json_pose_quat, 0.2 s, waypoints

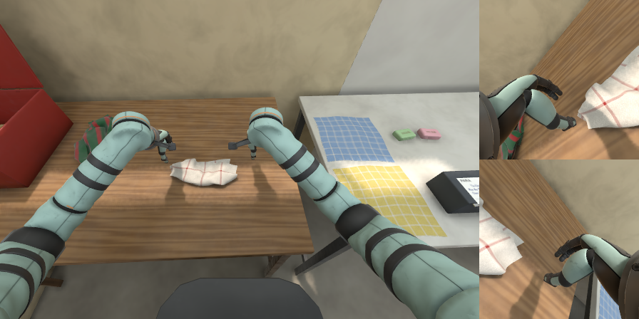R 541 -41 892, -5 0 -100, 100 6 -5, 37, tips 13 14 104, 17 64 106, 3 64 105. L 536 236 886, -5 0 -100, -100 -6 5, 49, tips 13 -8 104, 17 -70 105, 3 -70 105. Base. Head 0 46. Camera 131 1 1375, 61 0 -79, 0 -100 0
{"right": {"position": [0.541, -0.041, 0.892], "rotation": [0.017, -0.685, -0.728, 0.019], "gripper": 0.037, "thumb": [0.013, 0.014, 0.104], "index": [0.017, 0.064, 0.106], "middle": [0.003, 0.064, 0.105]}, "left": {"position": [0.536, 0.236, 0.886], "rotation": [0.016, 0.727, -0.687, -0.018], "gripper": 0.049, "thumb": [0.013, -0.008, 0.104], "index": [0.017, -0.070, 0.105], "middle": [0.003, -0.070, 0.105]}, "base": [0.000, 0.000, 0.000], "head": [0.000, 0.799]}

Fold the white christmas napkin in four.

{"right": {"position": [0.542, -0.053, 0.892], "rotation": [0.013, -0.653, -0.757, 0.018], "gripper": 0.038, "thumb": [0.013, 0.014, 0.105], "middle": [0.003, 0.065, 0.105]}, "left": {"position": [0.535, 0.216, 0.887], "gripper": 0.038, "thumb": [0.013, -0.014, 0.104], "index": [0.017, -0.065, 0.105], "middle": [0.003, -0.065, 0.105]}}
